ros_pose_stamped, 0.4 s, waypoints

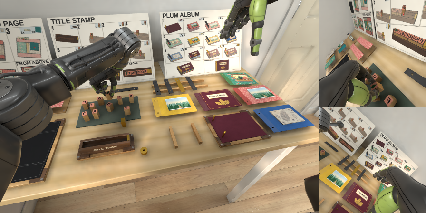R 420 -327 278, 0 0 -100, 100 0 0, 96, tips 15 -12 123, 21 106 124, 4 106 125, -13 107 122, -28 104 102. L 592 35 64, 0 0 -100, -35 -94 0, 2, tips 15 -35 124, 16 -60 125, 6 -44 66, -10 -40 58, -21 -39 53. Base. Camera 102 -26 415, 70 -21 -68, -28 -96 0
right_pose: {position: {x: 0.4202, y: -0.3272, z: 0.2776}, orientation: {x: -0.707, y: -0.707, z: 0.000, w: 0.001}}
right_gripper: {position: 0.0960}
right_thumb: {thumb_x: 0.0149, thumb_y: -0.0120, thumb_z: 0.1231}
right_index: {index_x: 0.0211, index_y: 0.1056, index_z: 0.1242}
right_middle: {middle_x: 0.0039, middle_y: 0.1063, middle_z: 0.1253}
right_ring: {ring_x: -0.0125, ring_y: 0.1067, ring_z: 0.1216}
right_little: {little_x: -0.0281, little_y: 0.1043, little_z: 0.1022}
left_pose: {position: {x: 0.5922, y: 0.0347, z: 0.0640}, orientation: {x: -0.984, y: 0.177, z: 0.001, w: 0.000}}
left_gripper: {position: 0.0022}
left_thumb: {thumb_x: 0.0148, thumb_y: -0.0350, thumb_z: 0.1243}
left_index: {index_x: 0.0160, index_y: -0.0604, index_z: 0.1253}
left_middle: {middle_x: 0.0065, middle_y: -0.0440, middle_z: 0.0660}
left_ring: {ring_x: -0.0095, ring_y: -0.0400, ring_z: 0.0584}
left_little: {little_x: -0.0211, little_y: -0.0394, little_z: 0.0534}
base: {forward: 0.0000, left: 0.0000, turn_left: 0.000}

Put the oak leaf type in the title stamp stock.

right_pose: {position: {x: 0.4201, y: -0.3268, z: 0.2777}, orientation: {x: -0.707, y: -0.707, z: 0.000, w: 0.001}}
left_pose: {position: {x: 0.5797, y: 0.0410, z: 0.0851}, orientation: {x: -0.933, y: 0.361, z: 0.001, w: 0.002}}
left_gripper: {position: 0.0000}
left_thumb: {thumb_x: 0.0162, thumb_y: -0.0518, thumb_z: 0.1184}
left_index: {index_x: 0.0185, index_y: -0.0445, index_z: 0.1193}
left_middle: {middle_x: 0.0065, middle_y: -0.0450, middle_z: 0.0634}
left_ring: {ring_x: -0.0105, ring_y: -0.0412, ring_z: 0.0570}
left_little: {little_x: -0.0212, little_y: -0.0404, little_z: 0.0522}
base: {forward: 0.0000, left: -0.0001, turn_left: 0.000}
